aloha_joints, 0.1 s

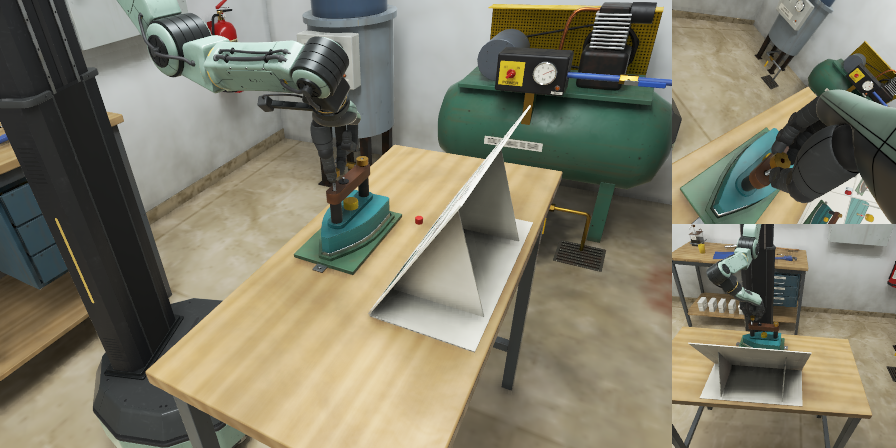R joints 27 37 59 35 -112 -110, 605 -160 1007, 0 0 -100, -3 100 0, 14, tips 19 41 148, 31 75 149, 8 74 149, -13 52 67. Torso joints 828. Base. Camera 810 -1003 1433, -20 82 -54, 98 20 -7
[0.476, 0.638, 1.035, 0.603, -1.949, -1.926, 0.12, 0.019, 0.041, 0.148, 0.031, 0.075, 0.149, 0.008, 0.074, 0.149, -0.013, 0.052, 0.067, 0.828, 0.000, 0.000, 0.000]

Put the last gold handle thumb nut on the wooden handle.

[0.476, 0.639, 1.034, 0.604, -1.948, -1.923, 0.00, 0.022, 0.064, 0.140, 0.028, 0.062, 0.145, 0.007, 0.063, 0.144, -0.013, 0.052, 0.067, 0.828, 0.000, 0.000, 0.000]
